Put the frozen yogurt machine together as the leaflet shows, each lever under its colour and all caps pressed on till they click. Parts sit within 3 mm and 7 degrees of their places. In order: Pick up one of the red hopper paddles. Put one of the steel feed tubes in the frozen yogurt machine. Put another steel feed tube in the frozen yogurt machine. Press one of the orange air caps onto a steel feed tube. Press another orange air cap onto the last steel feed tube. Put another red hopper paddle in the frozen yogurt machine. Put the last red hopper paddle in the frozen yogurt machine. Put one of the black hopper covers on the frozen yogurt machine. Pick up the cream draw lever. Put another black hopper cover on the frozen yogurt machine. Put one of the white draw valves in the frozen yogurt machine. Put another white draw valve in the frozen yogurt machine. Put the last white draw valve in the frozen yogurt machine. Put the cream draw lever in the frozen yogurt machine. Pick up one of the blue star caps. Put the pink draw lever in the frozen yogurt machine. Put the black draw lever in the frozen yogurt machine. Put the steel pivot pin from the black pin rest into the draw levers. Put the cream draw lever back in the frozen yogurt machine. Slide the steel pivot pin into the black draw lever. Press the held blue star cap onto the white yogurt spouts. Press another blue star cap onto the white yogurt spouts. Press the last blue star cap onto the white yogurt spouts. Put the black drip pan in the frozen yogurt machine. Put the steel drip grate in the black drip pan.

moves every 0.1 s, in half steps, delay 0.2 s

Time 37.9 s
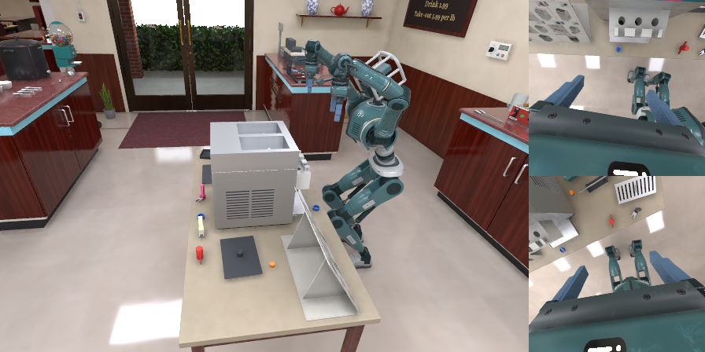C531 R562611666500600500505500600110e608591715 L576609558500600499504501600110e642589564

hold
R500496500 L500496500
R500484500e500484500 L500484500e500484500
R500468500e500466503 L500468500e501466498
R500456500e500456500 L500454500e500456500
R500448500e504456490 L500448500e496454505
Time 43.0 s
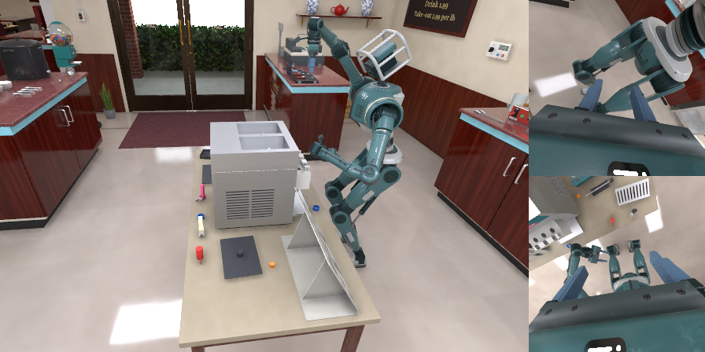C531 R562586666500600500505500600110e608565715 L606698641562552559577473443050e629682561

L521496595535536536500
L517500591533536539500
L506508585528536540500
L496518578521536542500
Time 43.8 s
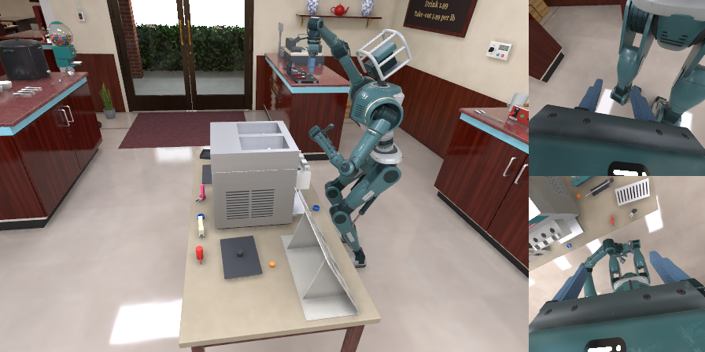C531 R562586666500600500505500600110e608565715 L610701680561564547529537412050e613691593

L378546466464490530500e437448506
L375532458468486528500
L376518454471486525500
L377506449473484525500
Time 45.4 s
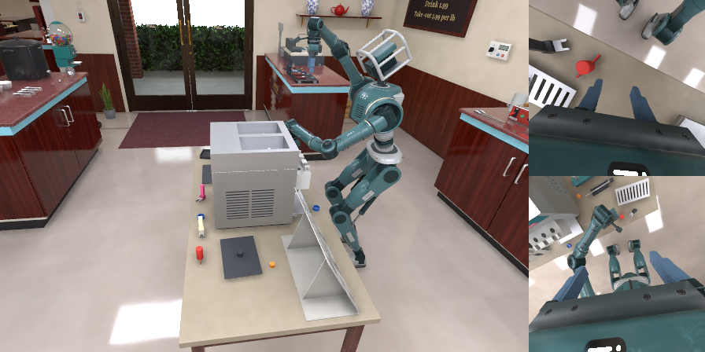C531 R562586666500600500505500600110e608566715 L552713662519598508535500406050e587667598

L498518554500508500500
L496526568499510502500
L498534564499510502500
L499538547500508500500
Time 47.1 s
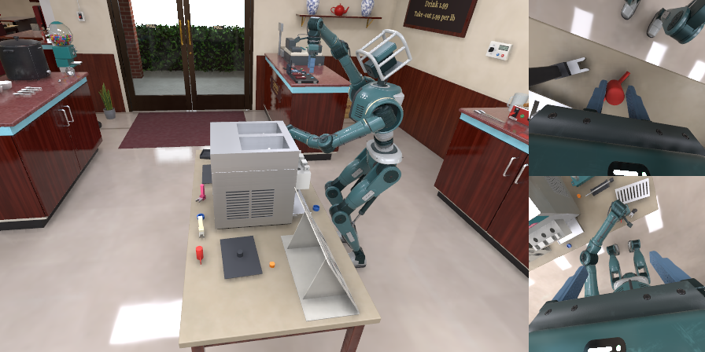C531 R562586666500600500505500600110e608566715 L551728679521598505526499403028e587668618

hold
hold
L500484500
L501466496
L504442480
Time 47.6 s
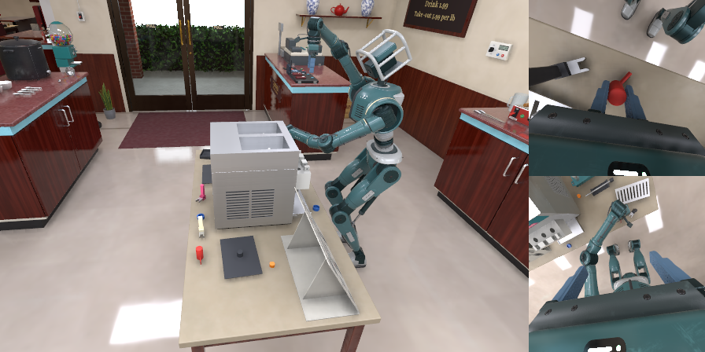C531 R562586666500600500505500600110e608566715 L551727679521598505526499403027e587668617

L508424460
L512410444
L514404435e481460421
L514400432e472426410
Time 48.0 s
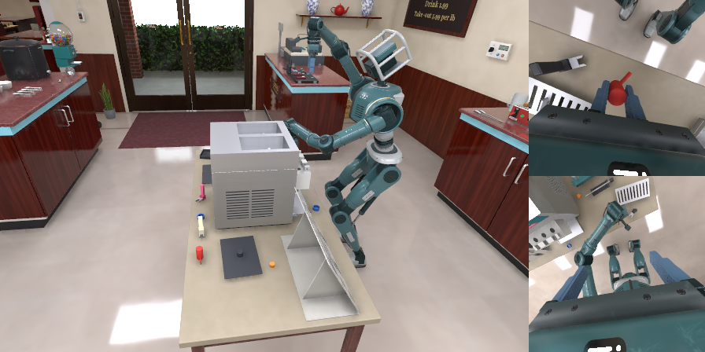C531 R562586666500600500505500600110e608566715 L552714673520598505526500403027e585667611

L514400432e474408411
L515400431e484400415
L513400430e496402419
L513400430e506416429
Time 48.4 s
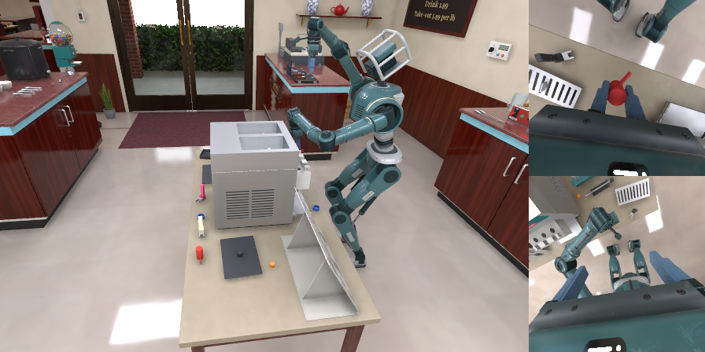C531 R562586666500600500505500600110e608566715 L556690656519598505526500403027e580648587

L515400431501498498500e514420435
L515400431e521412436
L513400430e530404441
L513400430e533416449
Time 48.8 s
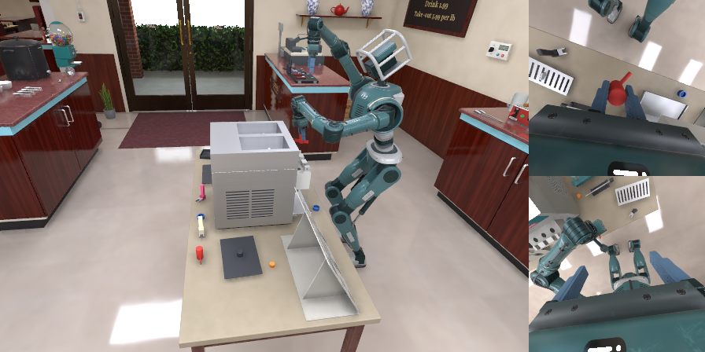C531 R562586666500600500505500600110e608565715 L559669640519598505526500404027e583629572

L513400430e539420455
L515400428e546420456
L515400428e552418461
L515402428e554426468
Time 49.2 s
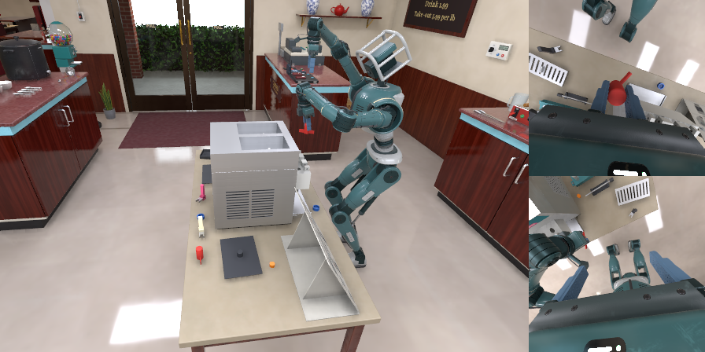C531 R562586666500600500505500600110e608565715 L562647625520598505526500404027e592611561

L513402430e556430475
L514404432e558430482
L514408435500500500500e557434489
L512422444e549446495
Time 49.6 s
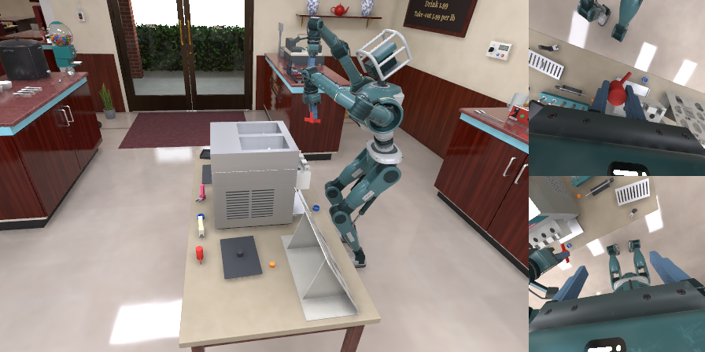C531 R562586666500600500505500600110e608566715 L566626609520598505526500404027e605595555

L509436453e543450503
L506456468e534456506
L504472480500500500500e526468507
L501486490e512484505
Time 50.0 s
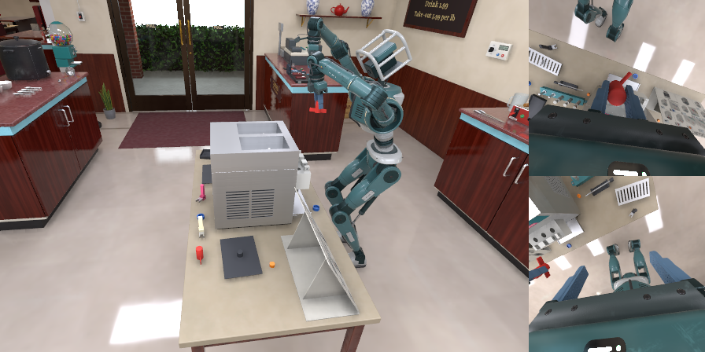C531 R562586666500600500505500600110e608566715 L568612599520598505526500404027e614584555

Le503494503
hold
hold
hold
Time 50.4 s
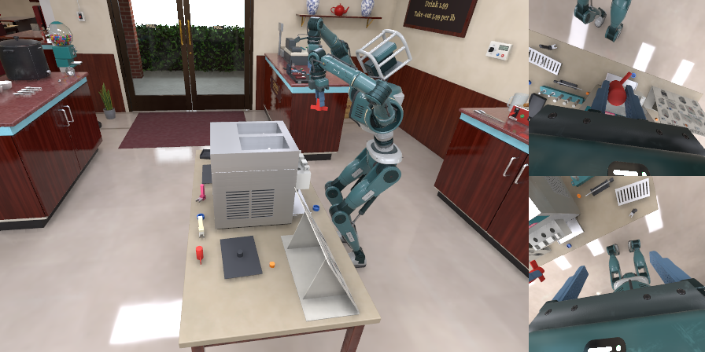C531 R562586666500600500505500600110e608565715 L568610598520598505526500403027e616582556

B501502503
B503506508
B505511515
B507515521
B509518526
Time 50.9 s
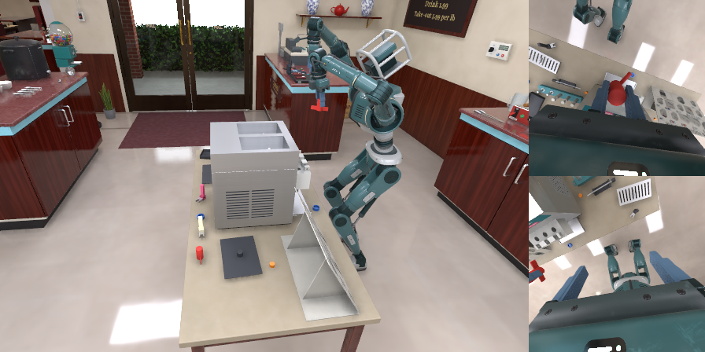C531 R561586663500600500503500600110e607565713 L569610595520598505528499404027e617582554

B510522531
B511526536
B513529540
B514531544
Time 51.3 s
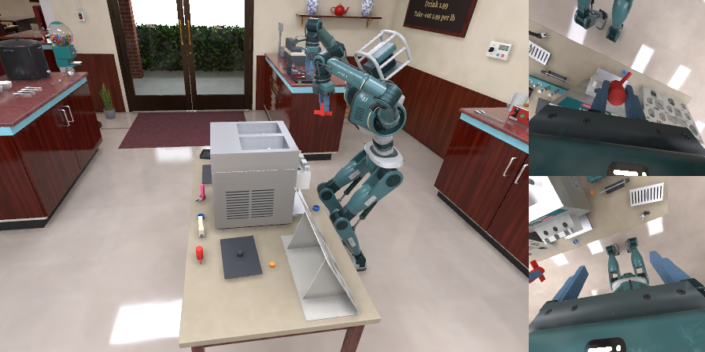C531 R557586642500600500493500600110e597565696 L571610575519598507537500407027e624582539

B515534547
B516536550
B516537551
B516538553
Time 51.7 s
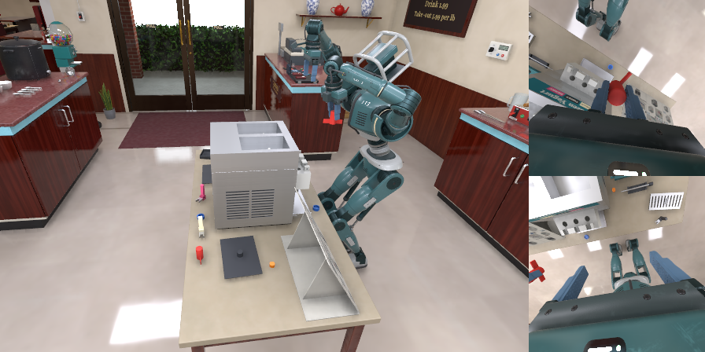C531 R555586612500600500479500598110e587565671 L578610548518598510550500413027e635582519

B517539554
B517538553
B516537552
B516537551
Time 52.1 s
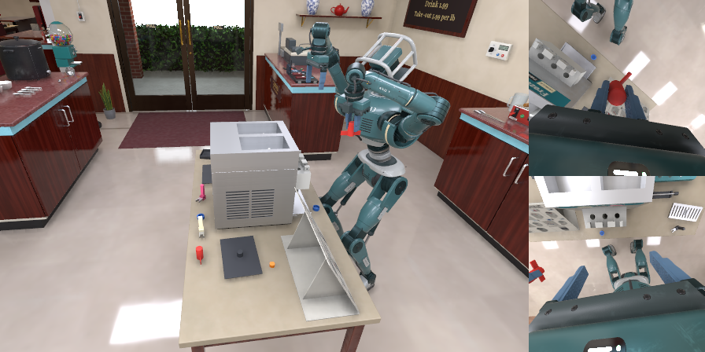C531 R558586578500600500463500593110e579566641 L591610518516598513564500423027e652582500

B516535549
B515533545
B513531542
B512528539
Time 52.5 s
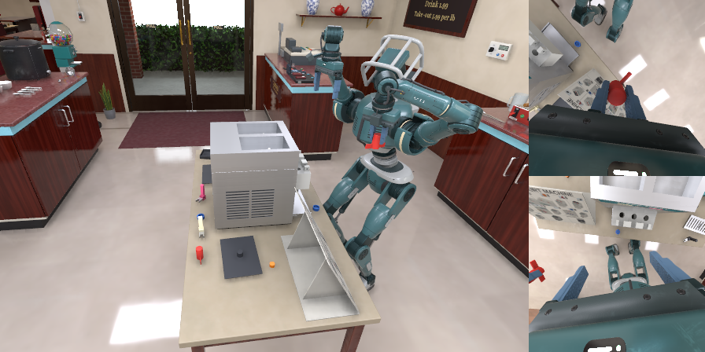C531 R565586547500600500450500587110e577566613 L607610493514598515574500433027e670582484

B511524534
B509520529
B508516524
B506512518
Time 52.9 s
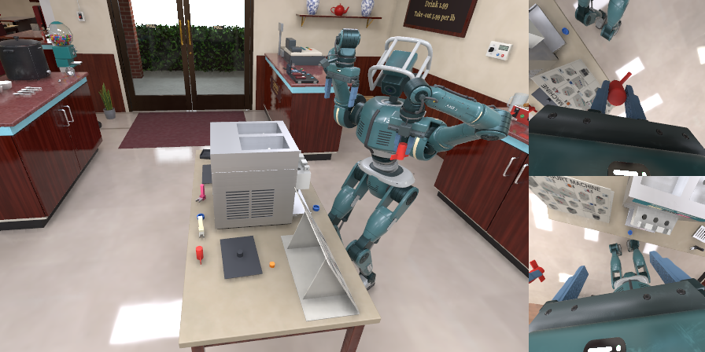C531 R573586526500600500441500581110e578566593 L621610477512598517581500442027e684582474

B504509512
hold
hold
hold
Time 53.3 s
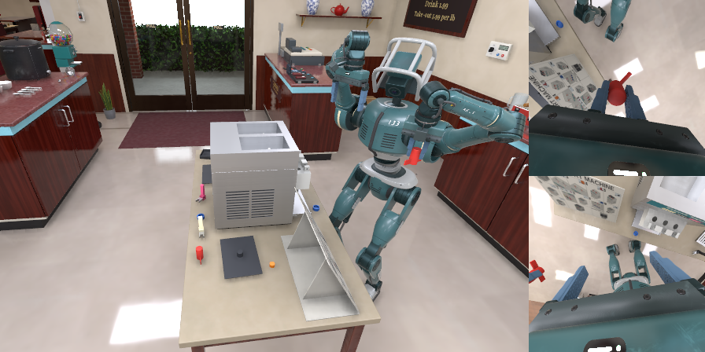C531 R577586518500600500438500578110e579566586 L626610471512598517583500445027e690582471

hold
hold
hold
hold
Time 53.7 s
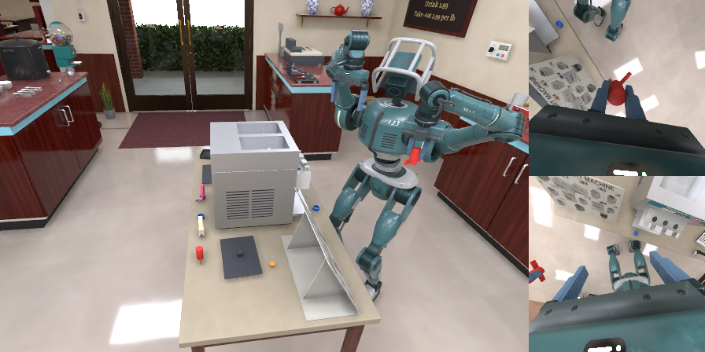C531 R577586519500600500438500578110e579565586 L626610472512598517583500445027e690582472

R497500503
R490504512
R478510529
R464522556499500502500
R455534580e441490602
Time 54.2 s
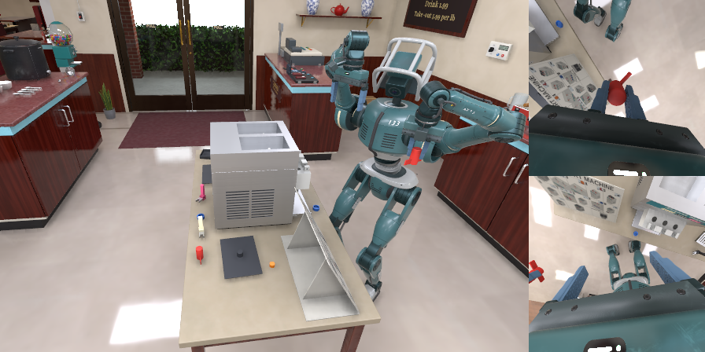C531 R575586521500600500438500578110e575565590 L626610472512598517583500445027e690582472

R450542597499500502500e440498618
R454548605497500503500e444510623
R457552608e449522623
R460556611499500502460e458532619
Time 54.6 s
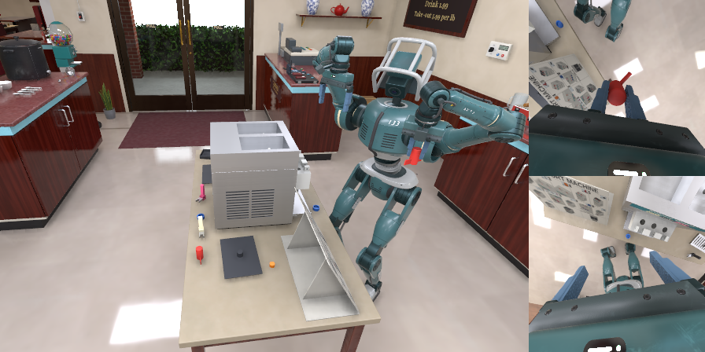C531 R565594539498600498438500578110e562565615 L626610472512598517583500445027e690582472

R461558609499500504460e466540616
R464558609499500504460e474550612
R465560607499500502460e478560611
R464562606499498502460e485570606
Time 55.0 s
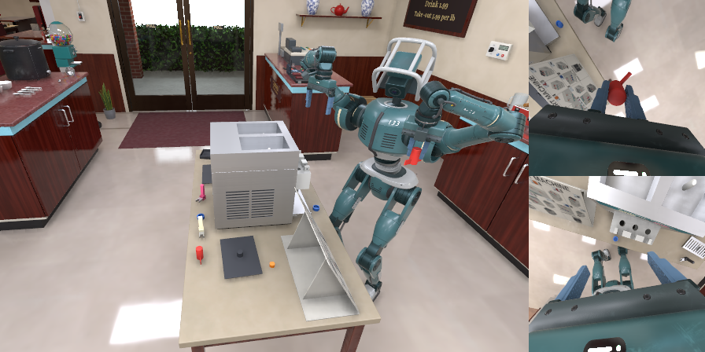C531 R556606563496600496438500579094e554574641 L626610472512598517583500445027e690582472

R464562603499500504460e492580601
R464564603499500504462e497592598
R462566605499500504500e505602592
R462566602497500503500
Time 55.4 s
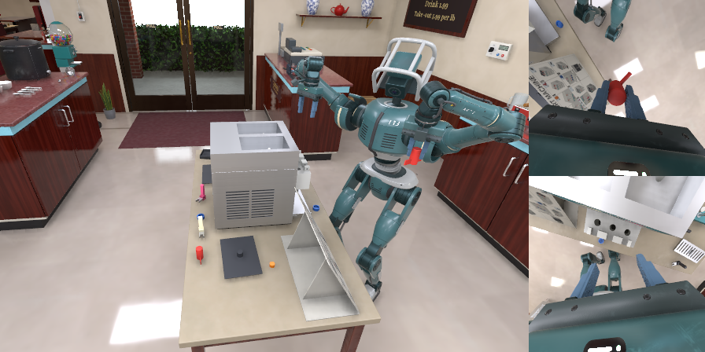C531 R548620586493600494438501578058e552592664 L626610472512598517583500445027e690582472

R460568601497500503500
R459570599499500504500
R456570597499500504500
R454572595e556606548
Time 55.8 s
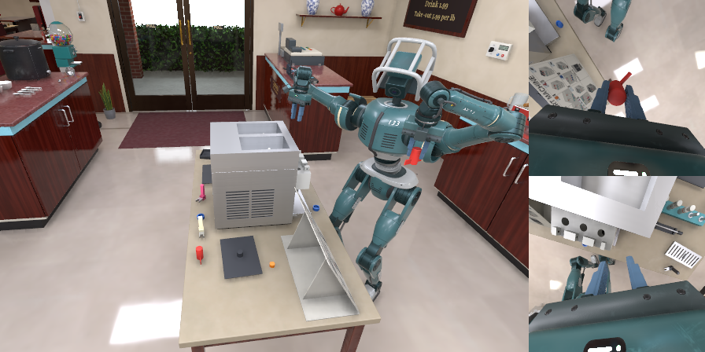C531 R540633606491599491438501578034e555612678 L626610472512598517583500445027e690582472

R452574596500502503500e568580543
R449574596500502506500e580554545
R444574592498500506500e579528540
R441576589499500504500e572512533
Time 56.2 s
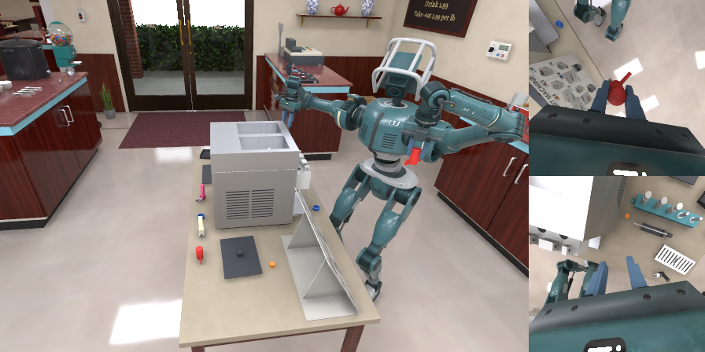C531 R529651629488599489438501578034e571638691 L626610472512598517583500445027e690582472

R438578584499500504500
R435580581499500504500
R429582576499500504500
R426582571499500504500e497500500
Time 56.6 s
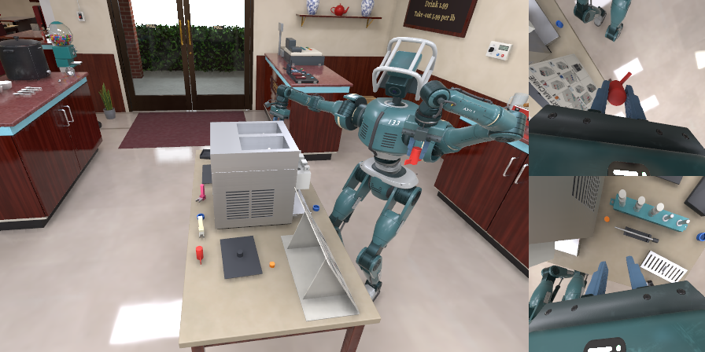C531 R516668647485598487437501578034e583640696 L626610472512598517583500445027e690582471

R421582564499500504500e481498494
R416584557499502504500e465488488
R413582549499500504500e450480481
R414580542499500504500e434470472
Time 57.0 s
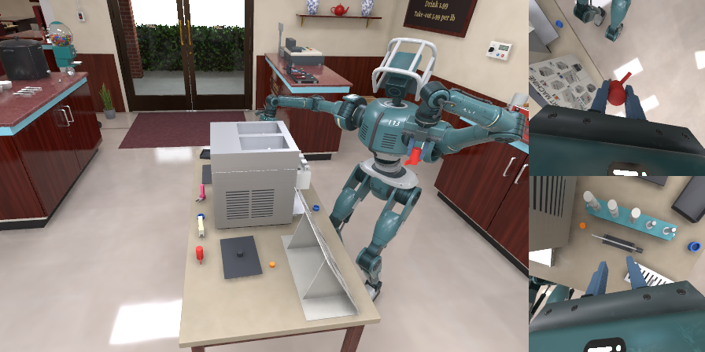C531 R500686662483597485437501578034e579639695 L626610472512598517583500445027e690582472

R420568531e425458464
R429554524e426452457
R447534515499500504500e441464462
R464520508
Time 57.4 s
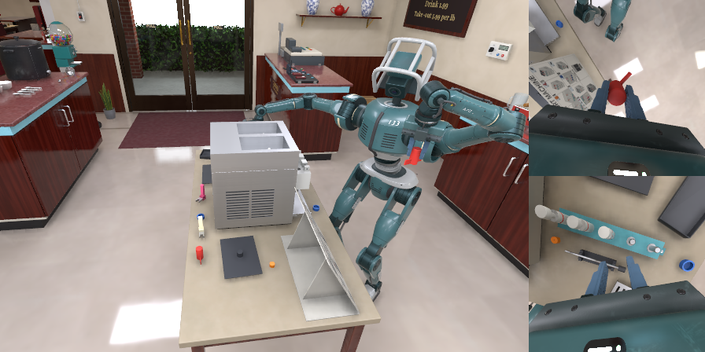C531 R483703670482597484437501578034e564631687 L626610472512598517583500445027e690582472

R479510506500502503500
R490502502
R497498500502500501500
hold
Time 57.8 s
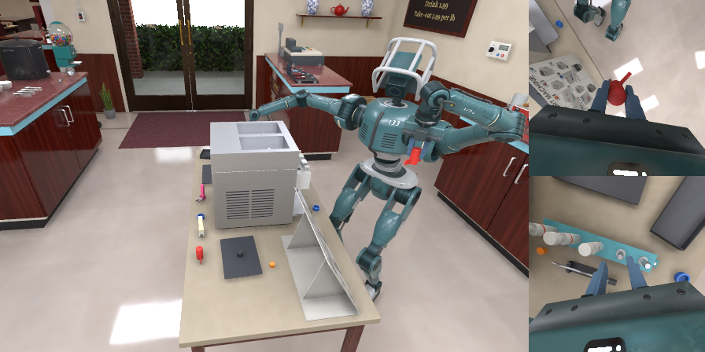C531 R477707671480597483438501578034e559628683 L626610472512598517583500445027e690582472

hold
R493510499
R487524500502500501500
R486536501e473498474
